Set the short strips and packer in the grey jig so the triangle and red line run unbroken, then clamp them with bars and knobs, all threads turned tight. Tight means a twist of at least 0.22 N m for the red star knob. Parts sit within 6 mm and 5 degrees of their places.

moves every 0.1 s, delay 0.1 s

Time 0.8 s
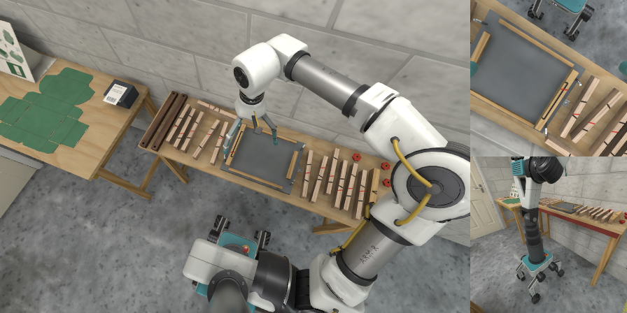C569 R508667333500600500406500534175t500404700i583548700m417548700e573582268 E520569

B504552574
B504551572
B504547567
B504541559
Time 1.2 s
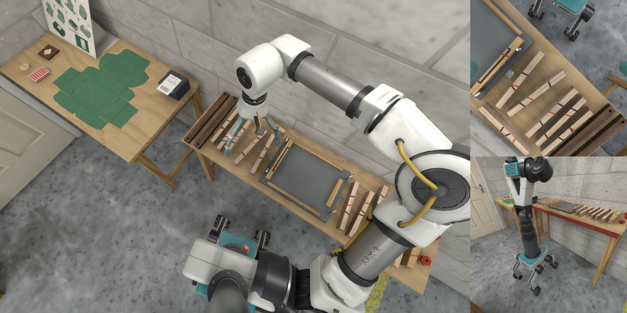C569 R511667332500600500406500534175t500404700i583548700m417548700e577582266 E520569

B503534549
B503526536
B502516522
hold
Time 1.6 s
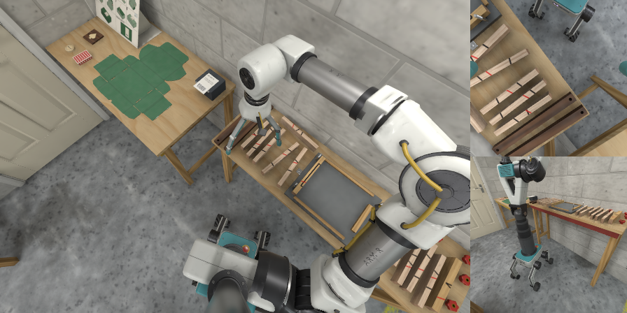C569 R513667332500600500406501534175t500404700i583548700m417548700e578582267 E520569

hold
hold
hold
hold
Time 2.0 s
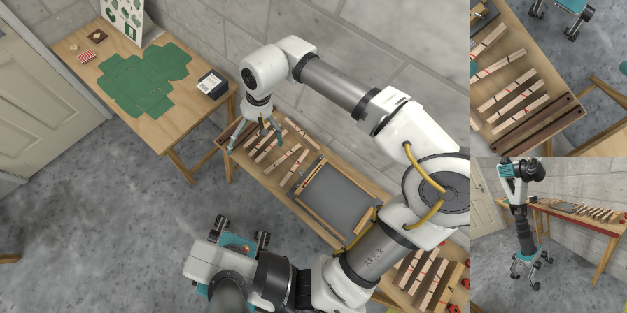C569 R512667332499600500406500534175t500404700i583548700m417548700e575582269 E520569

hold
hold
hold
hold
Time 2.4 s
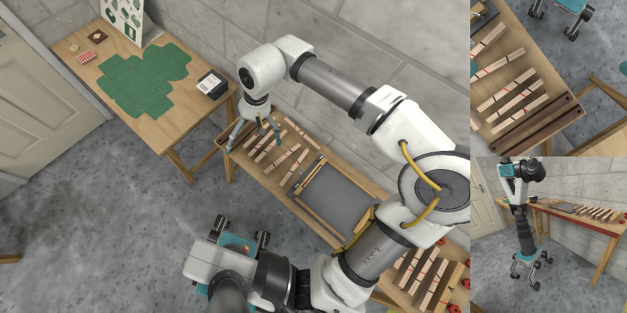C569 R511667332500600500406500534175t500404700i583548700m417548700e574582269 E520569

hold
R503510506500502500500t500503500i497499500m503499500
R508522514500505500500t500509500i492496500m508496500
R515537523500509500500t500512500i490494500m510494500
R519545529500511500500t500511500i491494500m509494500
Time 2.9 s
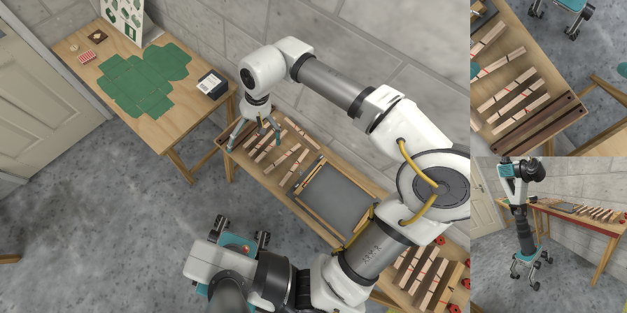C569 R513670335500600500407500536170t500408700i579546700m421546700e575583272 E520569

R521551531500512500500t500511500i491494500m509494500
R522552533501512499500t500511500i491495500m509495500
R522553533501512499500t500511500i490495500m509495500
R522553533501512499500t500511500i490495500m510495500
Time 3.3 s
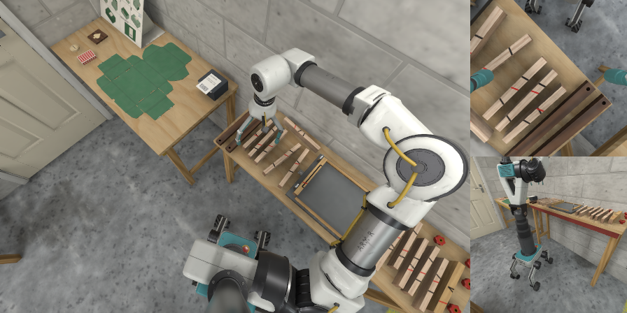C569 R520687345500600499413500548139t500425700i566538700m434538700e576591279 E520569

R522552532501513500500t500511500i490494500m510495500
R521551531501512500500t500511500i491494500m510494500
R518543526501510500500t500511500i490494500m510494500
R513533520501508500500t500511500i490494500m510494500
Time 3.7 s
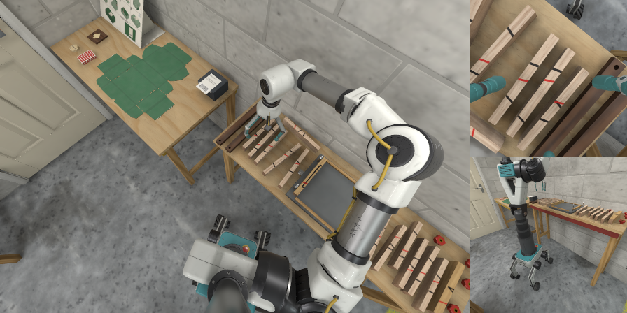C569 R529708358500600499422500562106t500442700i552530700m448530700e577604290 E520569

R507518511t500511500i490494500m510494500
Rt500512500i490494500m510494500
R499500501t500512500i490494500m510494500
Rt500512500i489494500m510494500
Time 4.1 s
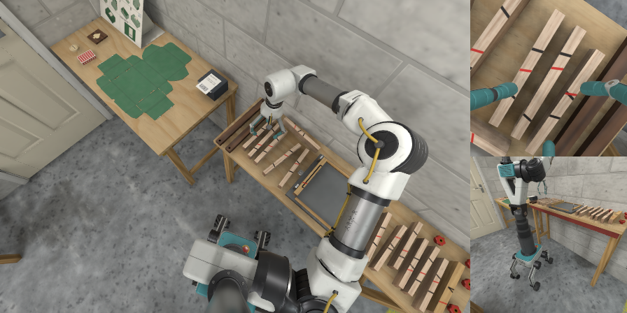C569 R532715362500600500425500567075t500457700i539522700m461522700e577607292 E520569

Rt500512500i489494500m511494500
R499499499t500513500i489494500m511494500
Rt500506500i491495500m510494500
R498498498t500504500m505497500
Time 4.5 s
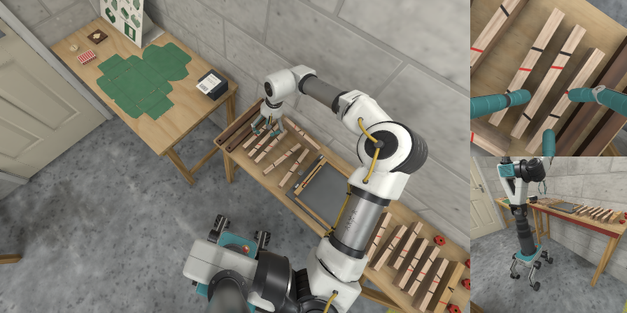C569 R532715362500600500425500567043t500474700i525514700m475515700e577607292 E520569

Rt500504499i496498499m503498499
Rt500502500i499499500m501499500
R498498499
hold
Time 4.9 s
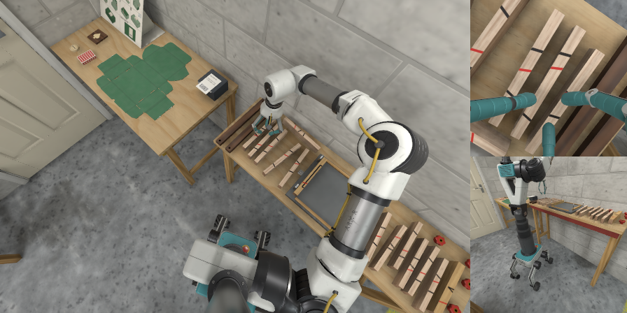C569 R532715362500600500425500567034t500476700i521512700m479512700e577607292 E520569

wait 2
R499509499
R499520499
R500530499500501499500
R500533500e505522511
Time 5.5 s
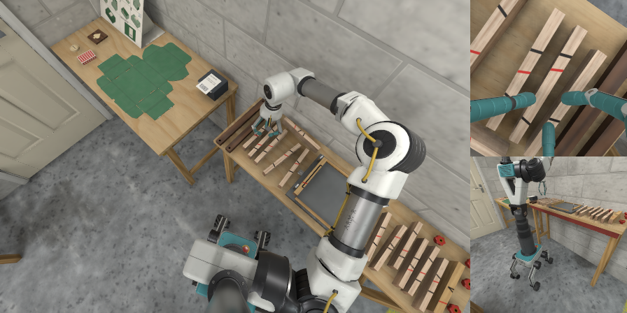C569 R532720362500600500426500567034t500476700i521512700m480512700e577609294 E520569

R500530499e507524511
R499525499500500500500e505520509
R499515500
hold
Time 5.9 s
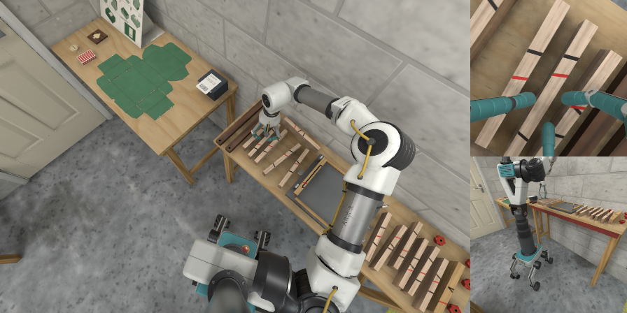C569 R532730362500600500426500567034t500476700i521512700m480512700e578615297 E520569

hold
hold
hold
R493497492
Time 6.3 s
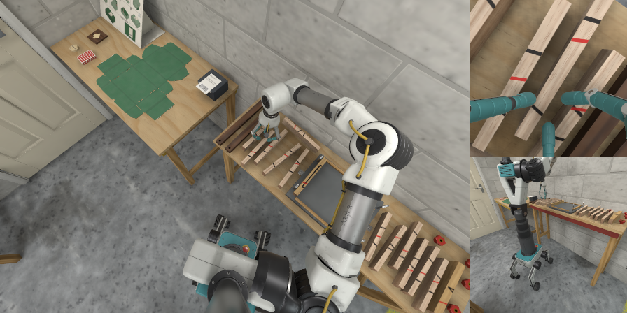C569 R532730362500600500426500567034t500476700i521512700m480512700e578615297 E520569

R487495484
R483496480
R483500480
R488503486
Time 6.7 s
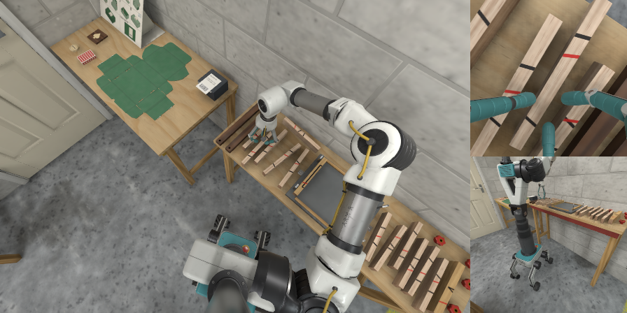C569 R528729357500600500426500567034t500476700i521512700m480512700e577613296 E520569

hold
hold
hold
R497496498
R496494496
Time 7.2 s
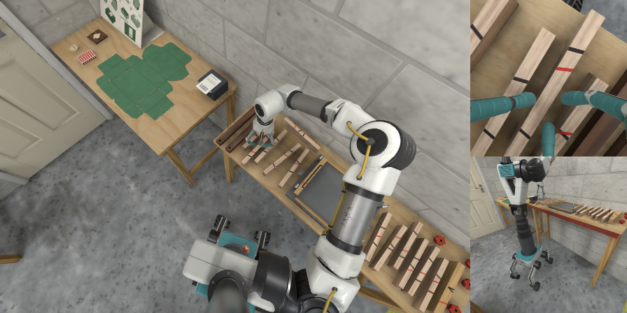C569 R526730355500600500426500567034t500476700i521512700m480512700e576612296 E520569

R495496494
R495501494
R496503495
hold
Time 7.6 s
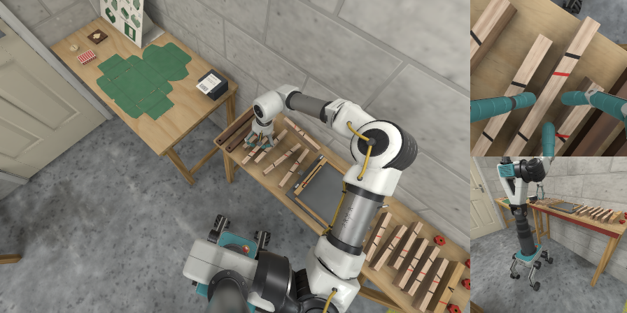C569 R525730353500600500426500567034t500476700i521512700m480512700e576611295 E520569

R498500499
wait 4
R499499500
hold
hold
hold
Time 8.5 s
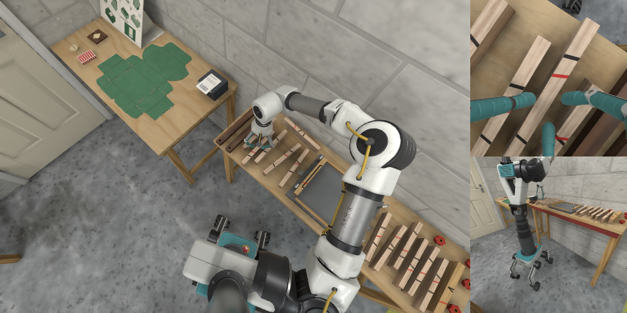C569 R525730353500600500426500567034t500476700i521512700m480512700e575611295 E520569

R499504499
R499509499
R499513499
R499512500
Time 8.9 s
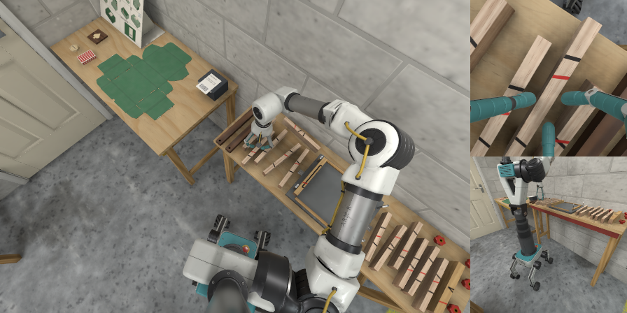C569 R525733353500600500426500567034t500476700i521512700m480512700e575613296 E520569

R498508500
hold
hold
R499499499
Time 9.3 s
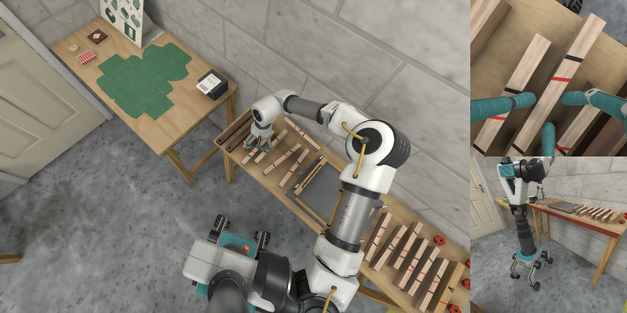C569 R525735353500600500426500567034t500476700i521512700m480512700e575614297 E520569

hold
Rt500514500i497498500m503498500
Rt500519497
Rt500521495
Rt500525491i496496499m504496499
Rt500526489i494491498m505491498
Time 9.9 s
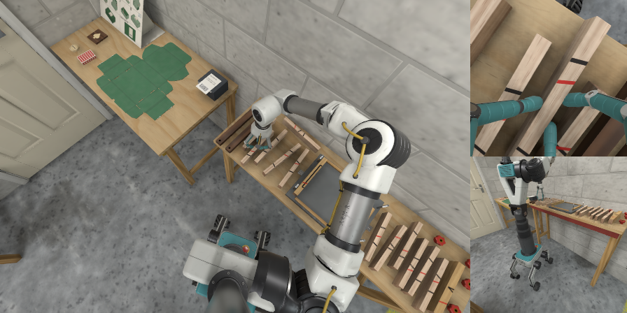C569 R525735353500600500426500567027t500487700i519514700m481514700e575614297 E520569

Rt500526488i493485496m507485496
Rt500526488i492477494m508477494
Ri490472492m509473492
Ri488471492m512471492
